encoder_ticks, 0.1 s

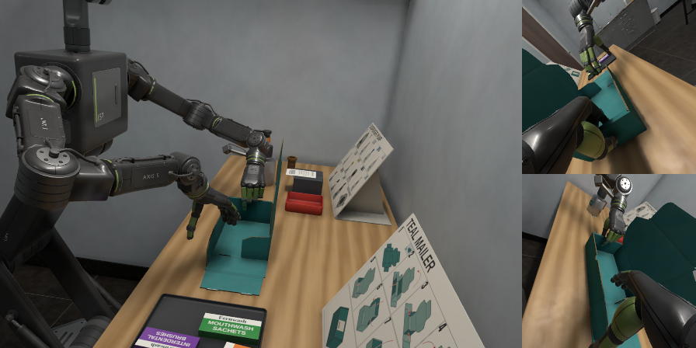R joints 61 56 -80 115 68 -45 2, 427 -128 892, 1 4 -100, 55 84 4, 96, tips 15 -18 120, 21 111 121, 4 112 122, -13 112 119, -28 110 98. L joints 52 40 -65 80 105 -60 -67, 487 125 850, 0 -16 -99, -4 99 -16, 1, tips 15 -33 124, 17 -53 123, 6 -46 61, -10 -43 56, -22 -42 51. Torso joints 456. Base. Camera 634 -1111 1394, -8 94 -32, 99 12 8
2740,2680,1137,3352,2826,1541,2076,96,15,-18,120,21,111,121,4,112,122,-13,112,119,-28,110,98,2643,2506,1310,2954,3242,1368,1286,1,15,-33,124,17,-53,123,6,-46,61,-10,-43,56,-22,-42,51,456,0,0,2048

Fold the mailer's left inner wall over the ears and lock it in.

2739,2679,1136,3350,2826,1542,2075,96,15,-18,120,21,111,121,4,111,122,-13,112,119,-29,110,98,2639,2503,1309,2949,3242,1369,1281,0,17,-48,119,19,-44,119,6,-45,63,-10,-43,57,-21,-42,51,456,0,0,2048
